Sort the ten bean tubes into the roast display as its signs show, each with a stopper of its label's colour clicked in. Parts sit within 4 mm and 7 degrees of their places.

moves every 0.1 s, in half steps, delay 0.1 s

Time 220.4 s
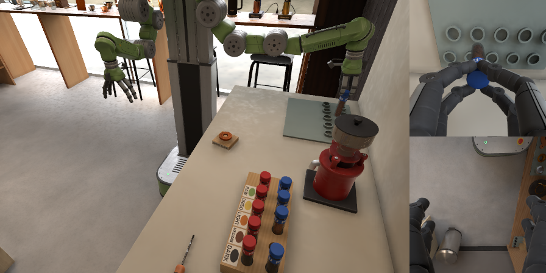C537 R392640510500600500594500467126t518426647i518574647m482574647r482426647e413606578 L649630489509600497532500595000t520506645i518491645m482490645r482511646e572583515

B564496500
B563497500
B560497500
B556497500
B551497500
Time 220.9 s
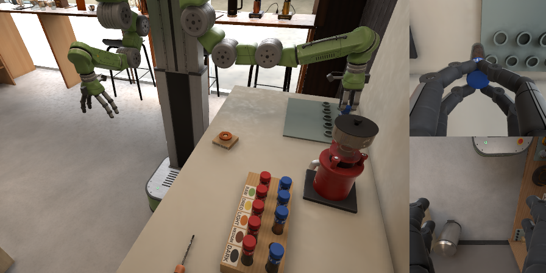C537 R378641478500600500594500467126t518426647i518574647m482574647r482426647e400606547 L636630456509600497532500595000t520506645i518491645m482490645r482511646e559583484

B546498499
B540498499
B533498500
B524499500
B516500500
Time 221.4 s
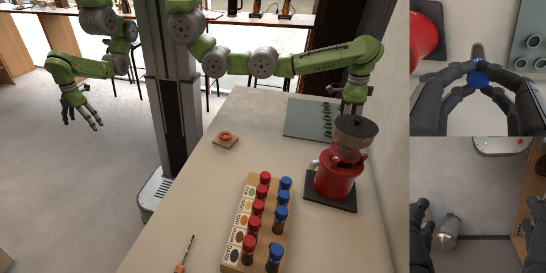C537 R369641457500600500594500467126t518426647i518574647m482574647r482426647e391606526 L627631434509600497532500595000t520506645i518491645m482490645r482511646e550583462

B508500500
hold
hold
hold
hold
